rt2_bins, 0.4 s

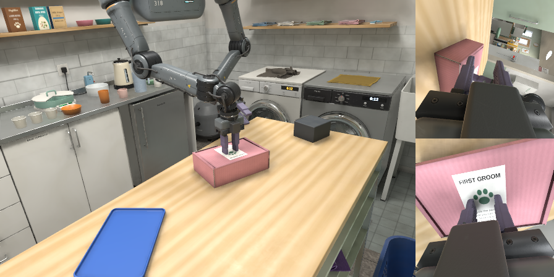R 479 -3 87, 0 0 -100, 1 -100 0, 34. L 368 150 142, 94 0 -34, 34 0 94, 36. Base. Camera 1306 -519 559, -81 42 -40, 48 88 -6

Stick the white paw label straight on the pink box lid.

0 117 128 135 128 128 128 162 134 175 139 127 129 130 156 128 128 128
